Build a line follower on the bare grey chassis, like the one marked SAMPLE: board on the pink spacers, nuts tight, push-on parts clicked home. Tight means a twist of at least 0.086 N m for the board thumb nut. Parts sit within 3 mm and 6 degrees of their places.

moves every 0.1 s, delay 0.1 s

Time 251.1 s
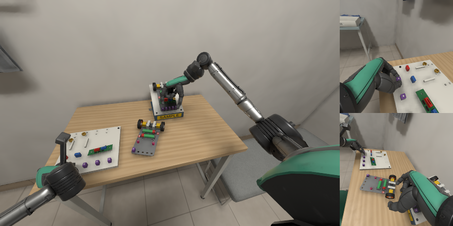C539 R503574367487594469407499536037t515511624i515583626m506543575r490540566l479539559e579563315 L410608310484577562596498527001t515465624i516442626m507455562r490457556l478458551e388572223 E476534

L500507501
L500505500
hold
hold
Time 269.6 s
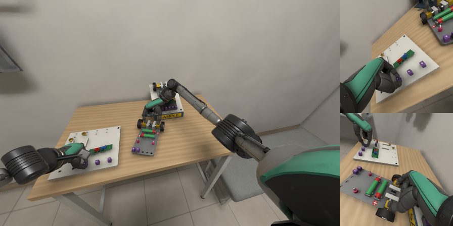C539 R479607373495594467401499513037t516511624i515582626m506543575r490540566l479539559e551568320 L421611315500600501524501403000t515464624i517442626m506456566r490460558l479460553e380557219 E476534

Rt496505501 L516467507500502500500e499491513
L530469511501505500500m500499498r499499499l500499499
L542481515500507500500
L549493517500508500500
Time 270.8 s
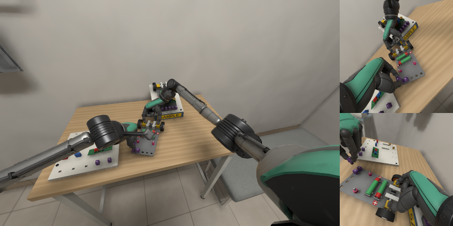C539 R479607373495594467401499513037t516511624i515583626m506543575r490540566l479539559e551568319 L469599331500600504497504400001t515464624i516442625m507455563r490457556l478458551e399562255 E476534

L504520502
L500508501
hold
hold
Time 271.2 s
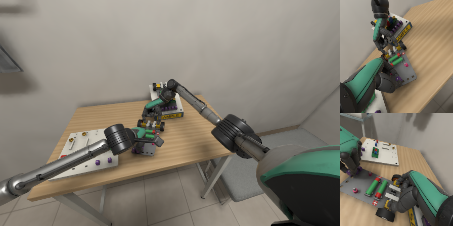C539 R479607373495594467401499513037t516511624i515583626m506543575r490540566l479539559e551568320 L474607332500600504495504400001t516464624i516442625m507455563r490457556l478458551e402565256 E476534

L500501501500502499500
L499503501500504499500
L499504501500505498500
Ri499499499 L500504501499505498500
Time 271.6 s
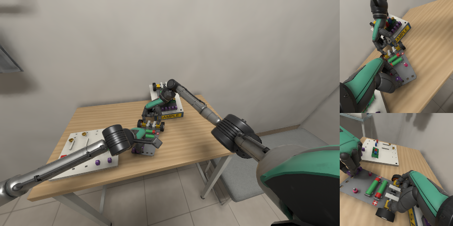C539 R479607373495594467401499513037t516511624i515583626m506543575r490540566l479539559e551568320 L474608332501600504491505400001t516464624i516442625m507455563r490457556l478458551e402566256 E476534

L500506501
L499508501
Ri500501500
L500503501
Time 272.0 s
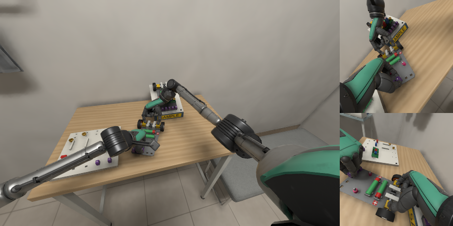C539 R479607373495594467401500513036t516511624i514582625m506543575r490540566l479539559e551568320 L474610332502600504488504401001t516464624i516442625m507455563r490457556l478458551e401566254 E476534

Ri501501501 L500501501
Rt495505500
L500501501
L500505501
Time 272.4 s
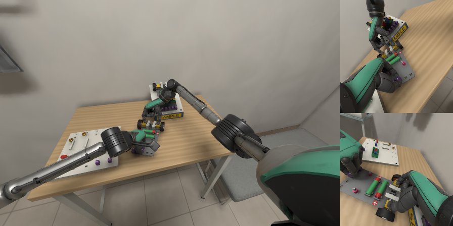C539 R479607373495594467401500513037t516511624i515582625m506543575r490540566l479539559e551568320 L474610332503600504488504401001t516464624i516442625m507455563r490457556l478458551e401566254 E476534

L499509501
L499511501
L498513501
L498513501
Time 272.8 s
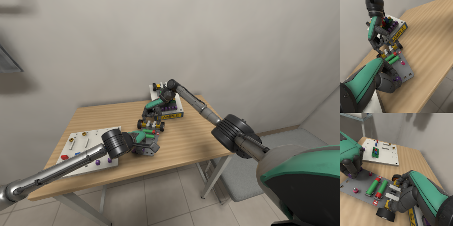C539 R479607374495594467401499513037t515512624i515583626m506543575r490540566l479539559e551568320 L474612332503600505488505401001t516464624i516442625m507455563r490457556l478458551e401567254 E476534

L498511501
L498508501t503475490i505524489
Rt497504501i499500500 L499504501
L499501501
